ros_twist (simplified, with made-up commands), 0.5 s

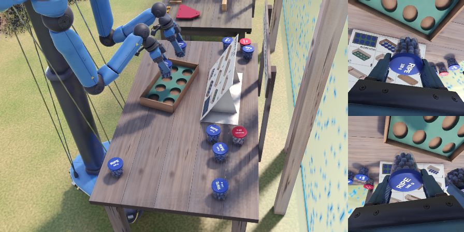R 402 72 257, 41 10 -91, -26 97 -1, 64. L 448 241 260, 42 -1 -91, 0 100 -1, 64. Base. Camera 734 -1287 1304, -16 69 -71, 98 16 -7

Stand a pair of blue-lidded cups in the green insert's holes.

right_twist: {linear: {x: 0.000, y: 0.000, z: 0.000}, angular: {x: 0.00, y: 0.00, z: 0.00}}
right_gripper: {position: 0.060}
left_twist: {linear: {x: 0.000, y: 0.000, z: 0.000}, angular: {x: 0.00, y: 0.00, z: 0.00}}
left_gripper: {position: 0.061}
cmd_vel: {linear: {x: -0.002, y: -0.003}, angular: {z: -0.004}}
